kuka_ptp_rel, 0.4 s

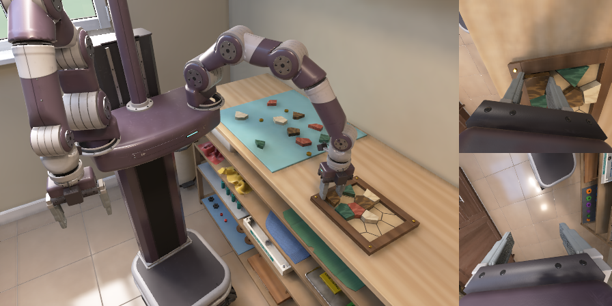R joints 31 -6 30 133 1 23 -17, 248 -301 1067, 0 0 -100, 26 96 0, 94. L joints 23 49 34 61 0 36 -52, 492 375 902, 0 1 -100, 48 88 0, 45. Torso joints 815. Base. Camera 886 -336 1645, -64 48 -60, 62 79 -2

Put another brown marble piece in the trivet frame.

L: PTP_REL {A1 0.03, A2 1.10, A3 0.18, A4 -0.52, A5 0.00, A6 -0.77, A7 -0.02}
L: GRIP(41.6)
